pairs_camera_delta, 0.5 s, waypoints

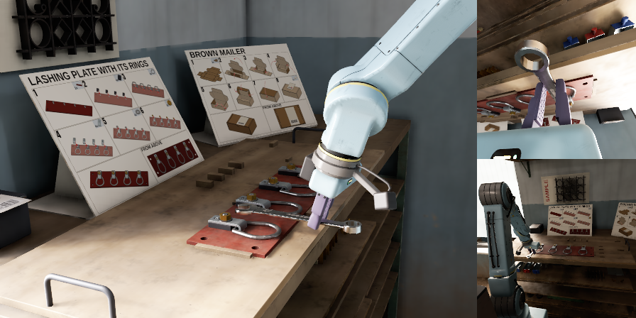R 120 92 816, -23 89 40, -52 24 -82, 16. Base. Camera 1187, -2 -96 -26

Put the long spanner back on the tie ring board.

position x=-2 y=-104 z=-29 rotation rx=+0.1 ry=-0.1 rz=+0.1 grip=-16 | base forward=+0 left=+0 turn_left=+0.0
